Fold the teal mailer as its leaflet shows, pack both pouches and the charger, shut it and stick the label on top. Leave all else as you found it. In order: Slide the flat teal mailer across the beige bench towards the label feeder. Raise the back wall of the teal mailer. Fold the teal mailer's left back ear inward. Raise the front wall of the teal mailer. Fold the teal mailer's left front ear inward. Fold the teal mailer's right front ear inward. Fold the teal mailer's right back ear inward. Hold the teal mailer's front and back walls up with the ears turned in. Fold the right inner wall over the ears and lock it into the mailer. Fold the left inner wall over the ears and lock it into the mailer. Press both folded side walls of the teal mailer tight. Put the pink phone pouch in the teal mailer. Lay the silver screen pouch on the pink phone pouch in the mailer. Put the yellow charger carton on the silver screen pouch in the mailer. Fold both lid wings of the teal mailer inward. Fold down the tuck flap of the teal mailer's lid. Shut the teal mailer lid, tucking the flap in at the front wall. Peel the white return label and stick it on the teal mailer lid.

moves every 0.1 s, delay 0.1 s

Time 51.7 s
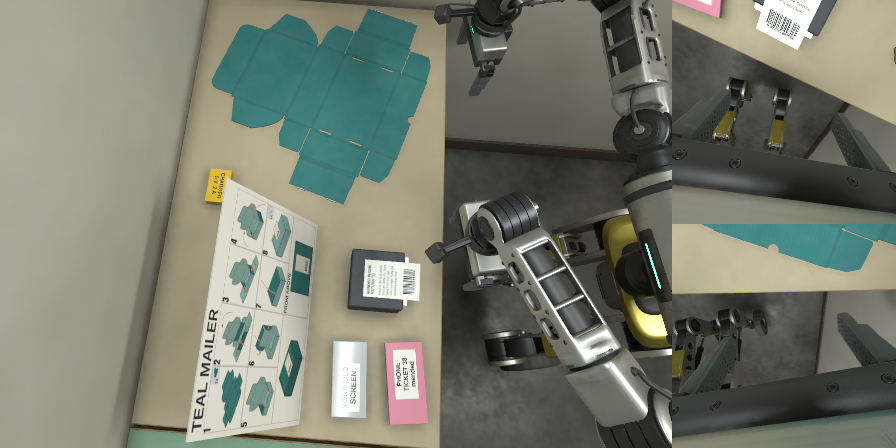C575 R572704387500600500488500599110e635674411 L560701289500600500488500599110e593643225

hold
L500500501
L501501503502499499500
L503501507504497499500
L505502512507494498500
L508502518510492496500
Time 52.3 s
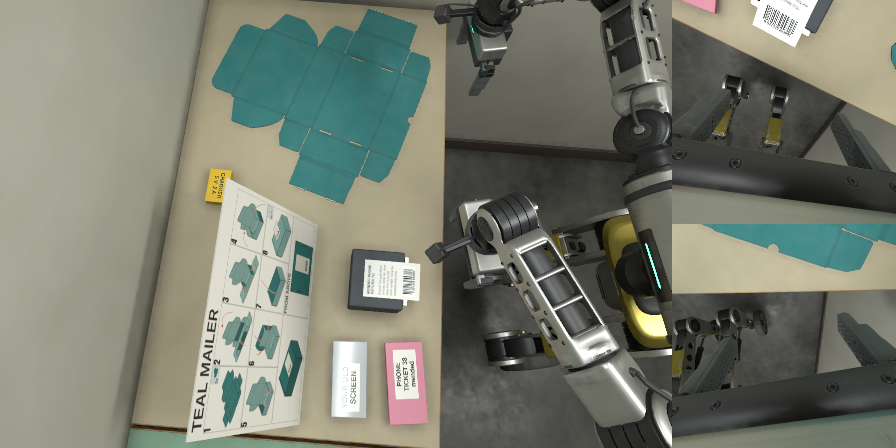C575 R572704386500600500488500599110e635674411 L561701291501600503485497599110e592644225

L509501522513490494500e498503496
L511499526515487493500e499503495
L513497530517485491500e498505494
L514494534519482488500e496507493
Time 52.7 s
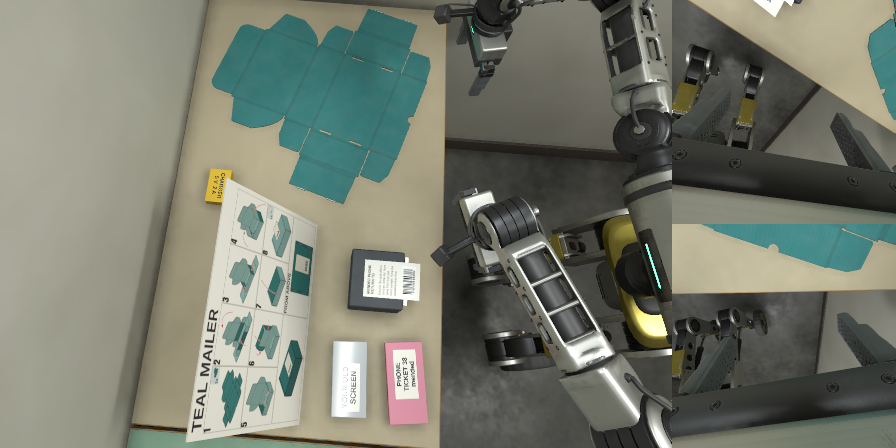C575 R572704386500600500487500599110e635674411 L565702300507597522469481593110e591646223

L515489536521480484500e496508491
L515483536522478481500
L513477536522475477500
L509472535523473473500
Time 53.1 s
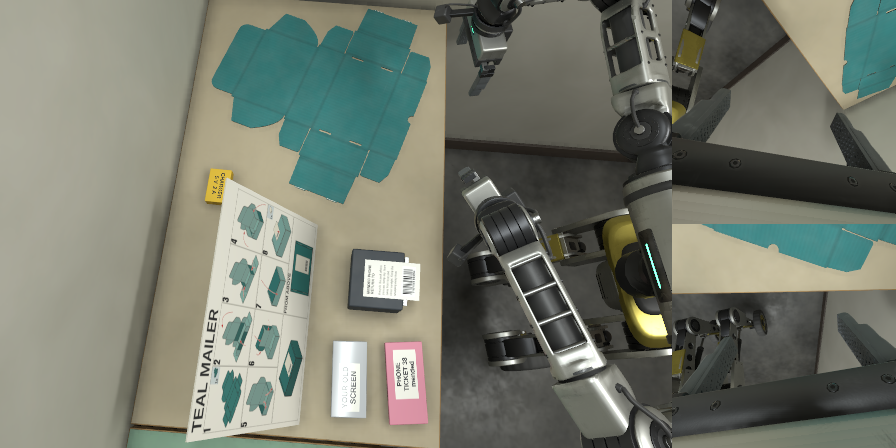C575 R572704387500600500488500599110e635674411 L571697316517583554437467570110e590649220

L506467532523472469500
L501462527523471465500e497510489
L495459522523471461500e497511490
L487459515523472457500e497514488
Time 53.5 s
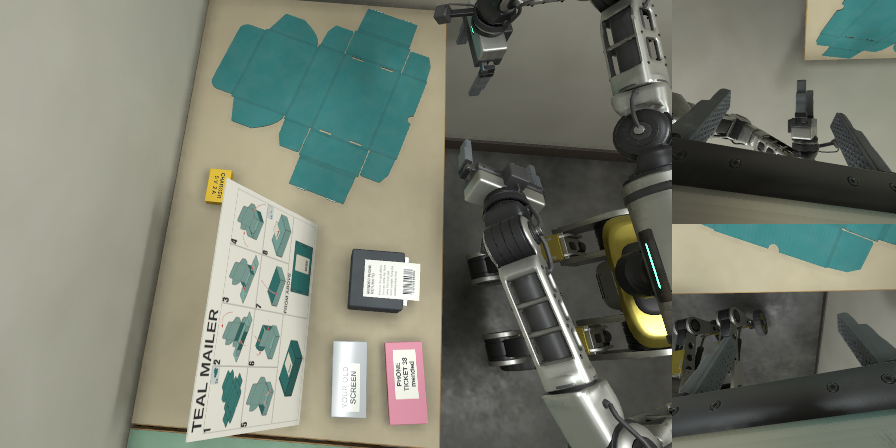C575 R572704386500600500488500599110e635674411 L574680331516544588402495520110e588655214

L479460508523472454500e497515488
L472464500523472451500
L468470492523474449500
L463478484524475448500
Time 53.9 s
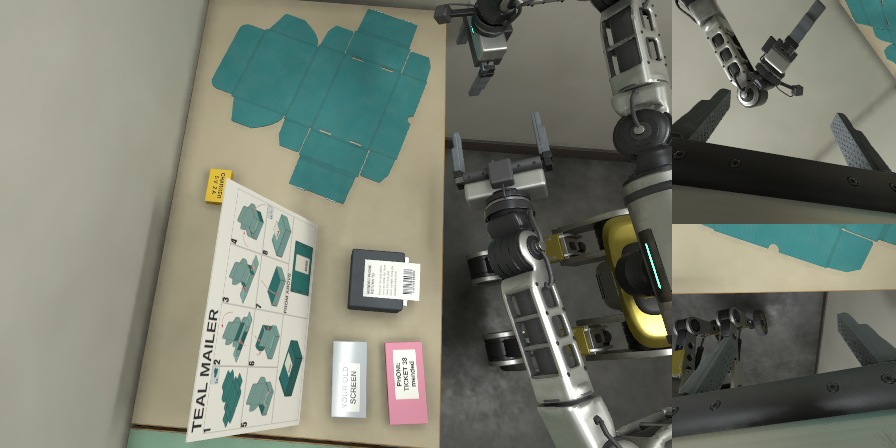C575 R572704386500600500487500599110e635674411 L566665334497511599416554492110e587660210

L460489478524475448500
L459499472523475448500e500515488
L461509468523476449500e501511489
L465518464523476451500e501514489
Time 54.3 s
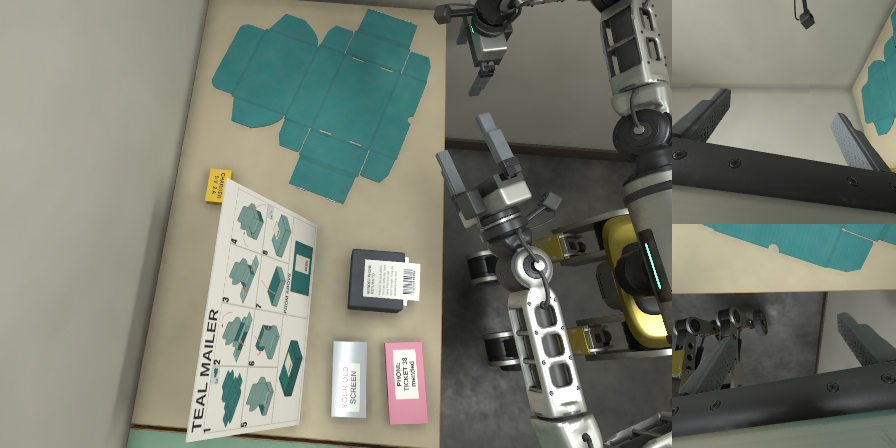C575 R572704386500600500487500599110e635674411 L549660325459494591485599500110e586667204

L470527461523475453500e501515490
L477534460521475455500e502513489
L484538459520475458500e502513491
L491542459518474461500e502513491
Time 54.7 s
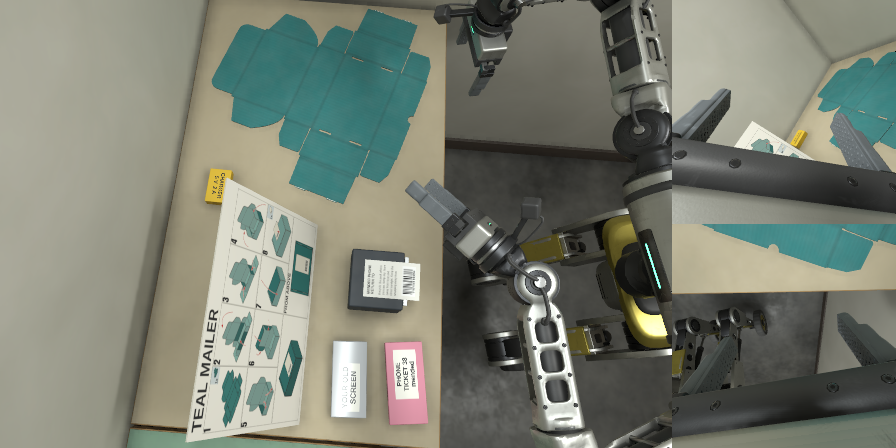C575 R572704387500600500488500599110e635674411 L535671308428509569547579540110e587674199

L498542460516475465500e503511491
L504541462513475469500e503509491
L508539463511476472500
L512536465509477475500
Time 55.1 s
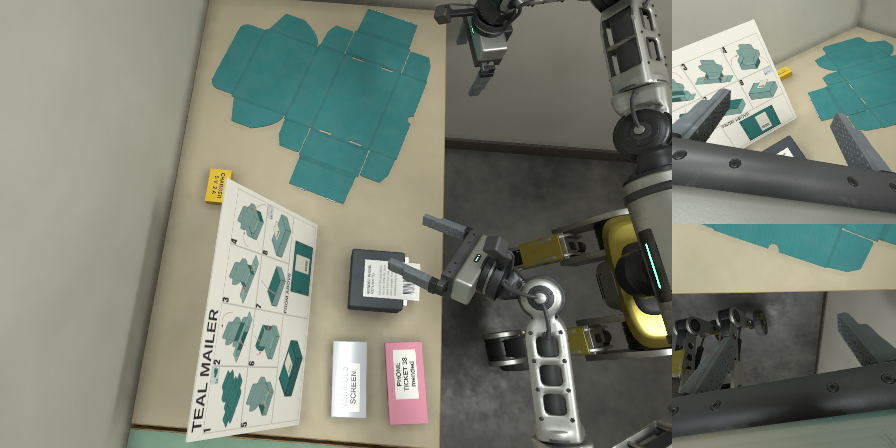C575 R572704386500600500487500599110e635674411 L534689290418538544556534575110e588679195

L515532468507479478500
L516527472505481481500
L515523475503483484500
L514519478502485487500
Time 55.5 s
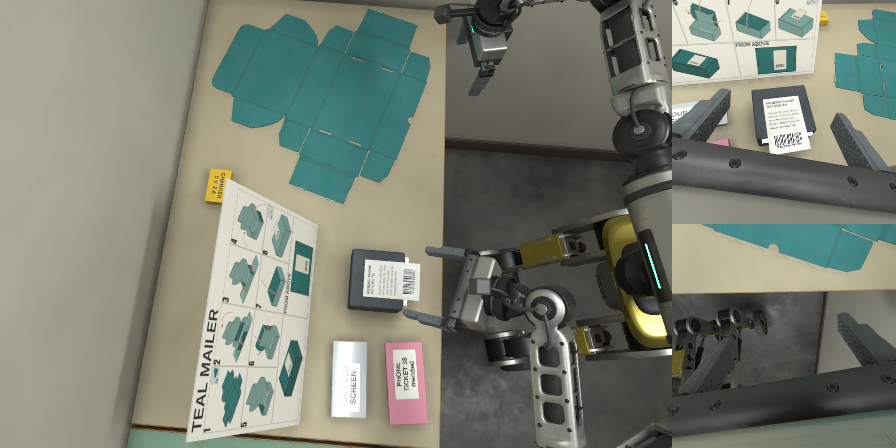C575 R572704386500600500488500599110e635674411 L540704276425561524536507593110e589684192

L513515482501487490500
L511511486501490493500
L508507490501493495500
L504504494500496497500
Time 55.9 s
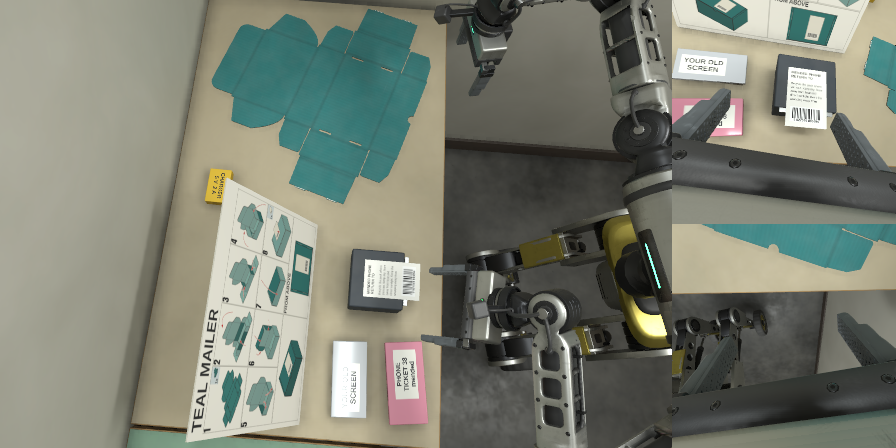C575 R572704387500600500488500599110e635674411 L547711267432573511516500599110e590686191

L502502498
L500501500500500499500
hold
hold
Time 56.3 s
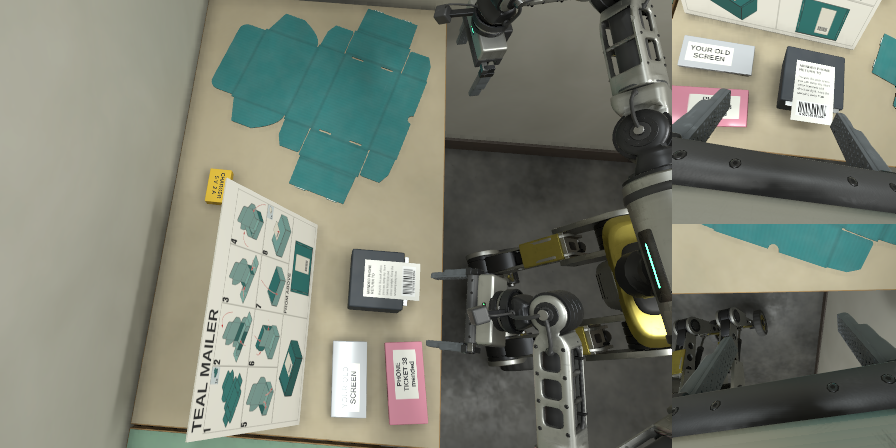C575 R572704386500600500488500599110e635674411 L547712266434574509514500599110e590686191

hold
R500500499
R498501496499501501500
R496503492497502502500
R493504488495504502500
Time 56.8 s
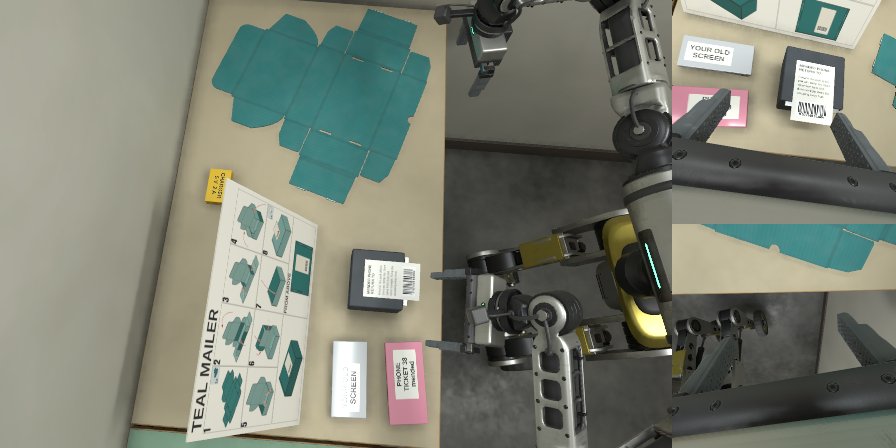C575 R571704386499600499488500599110e635674411 L547712266434574509514500599110e590686191

R491505483493506503500
R489507477491507503500 L500500500
R489506472488508503500
R487506467486510503500
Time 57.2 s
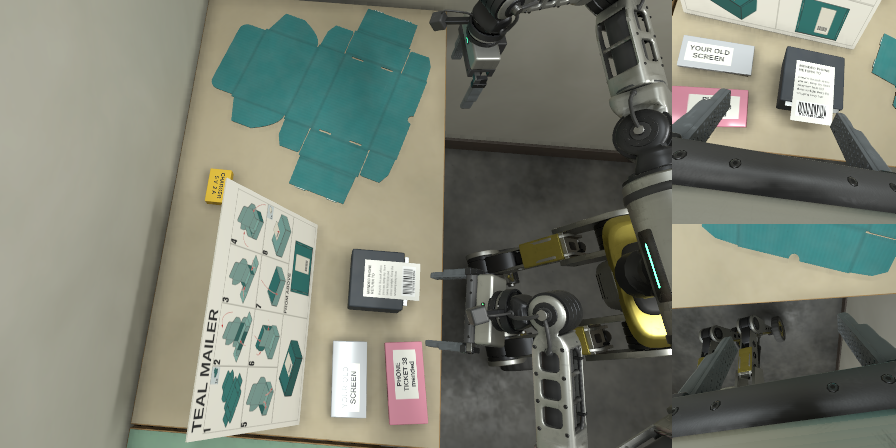C575 R568707378495599489496510599110e633677411 L547712266434574509514500599110e590686191

R487505462484512503500
R487503457481514502500
R488500453478516500500
R489497450476517497500
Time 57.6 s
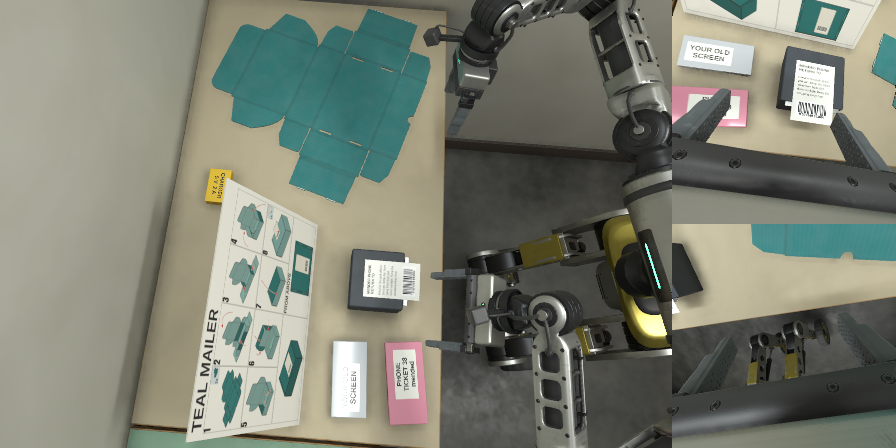C575 R562709362487594467513534593110e630679411 L547712266434574509514500599110e590686191

R489494448473518494500
R491489446470519491500
R492483445468520487500
R493477446466520483500
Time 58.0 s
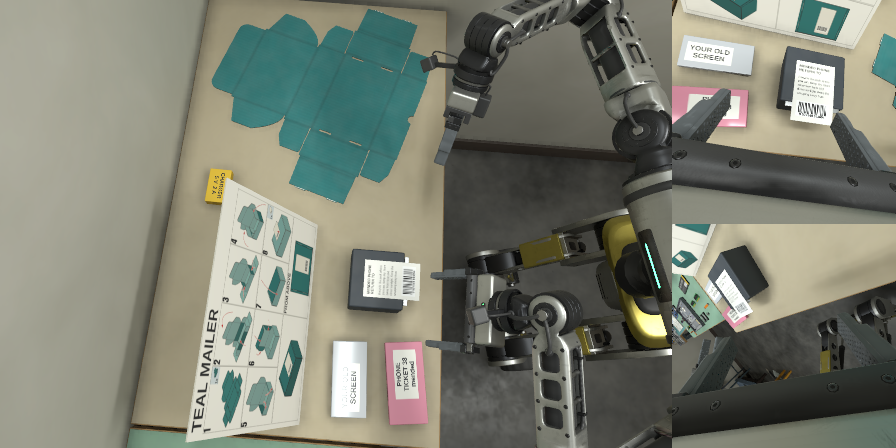C575 R557706339481575437540564565110e627683411 L547712266434574509514500599110e590686191

R493472450464520478500
R493468455462520474500
R491464461460520470500
R489461469459518467500
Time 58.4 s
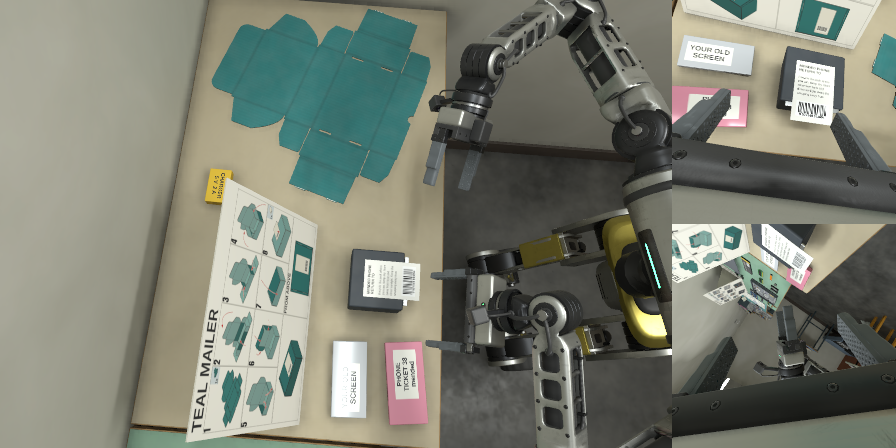C575 R554692314475535410578562502110e621691409 L547712266434574509514500599110e590686191

R486460477458516464500
R482462486457514462500
R479467494457512461500
R476473502457511459500
